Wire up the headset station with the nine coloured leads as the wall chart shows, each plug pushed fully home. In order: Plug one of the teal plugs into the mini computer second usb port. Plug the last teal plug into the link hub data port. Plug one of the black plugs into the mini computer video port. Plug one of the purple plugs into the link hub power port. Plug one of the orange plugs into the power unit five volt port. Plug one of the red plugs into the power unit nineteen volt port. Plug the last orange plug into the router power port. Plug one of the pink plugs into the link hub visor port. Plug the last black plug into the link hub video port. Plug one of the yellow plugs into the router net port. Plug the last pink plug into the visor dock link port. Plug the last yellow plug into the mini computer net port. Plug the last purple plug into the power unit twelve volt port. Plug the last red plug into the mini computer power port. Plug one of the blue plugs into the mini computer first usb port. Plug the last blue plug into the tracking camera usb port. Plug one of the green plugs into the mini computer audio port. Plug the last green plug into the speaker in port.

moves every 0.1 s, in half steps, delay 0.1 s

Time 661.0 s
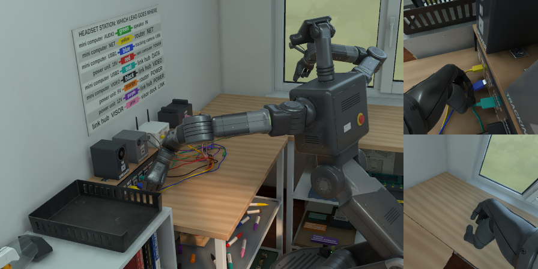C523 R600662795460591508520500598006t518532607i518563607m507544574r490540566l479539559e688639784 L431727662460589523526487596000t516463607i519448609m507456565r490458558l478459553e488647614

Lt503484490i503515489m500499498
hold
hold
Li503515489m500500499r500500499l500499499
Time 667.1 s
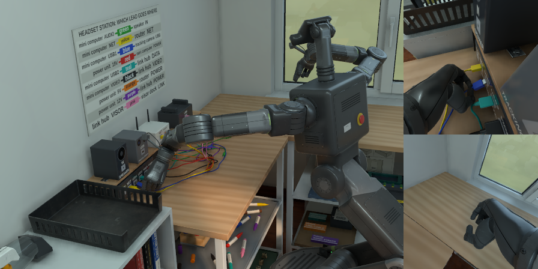C523 R600662795460591508520500598006t518532607i518563607m507544574r490540566l479539559e688639784 L430727663460589523526487596000t516460607i519447609m507455563r490457556l478458551e488647615

L498484500
L498484498
L496482500
L496484500
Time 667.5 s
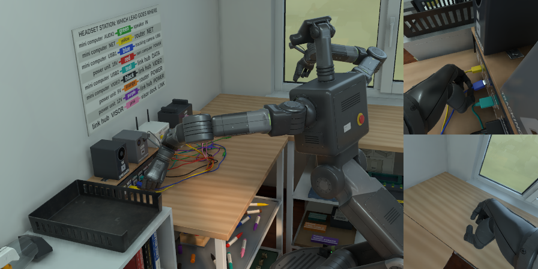C523 R600662795460591508520500598006t518532607i518563607m507544574r490540566l479539559e688639784 L431725663460589522527489596000t516460607i519447609m507455563r490457556l478458551e488646615

hold
hold
hold
hold
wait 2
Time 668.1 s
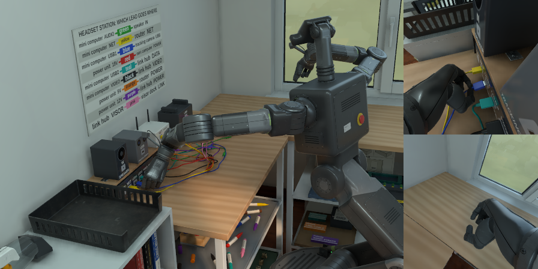C523 R600662795460591509520500598006t518532607i518563607m507544574r490540566l479539559e688639784 L431724663461589522527489596000t515460607i519447609m507455563r490457556l478458551e488646614

hold
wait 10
L496488502
L494482502500502502500
L494480502
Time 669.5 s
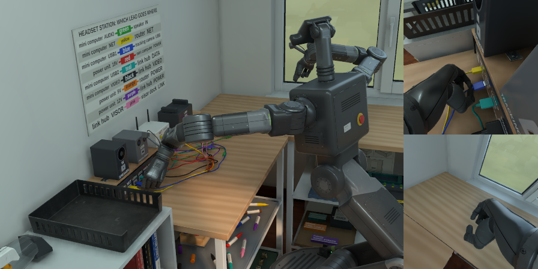C523 R600662795460591508520500598006t518532607i518563607m507544574r490540566l479539559e688639784 L431724663461589521527489596000t515460607i519447609m507455563r490457556l478458551e488646614

L492480503
L492482503
L490484505
hold
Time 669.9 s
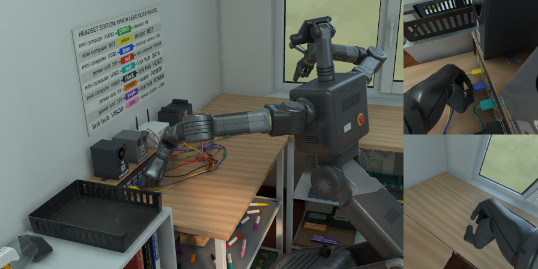C523 R600662795460591509520499598006t518532607i518563607m507544574r490540566l479539559e688639784 L430722662461590521527489596000t514460607i519446609m507455563r490457556l478458551e488645614

L491488507502502504500
hold
hold
hold
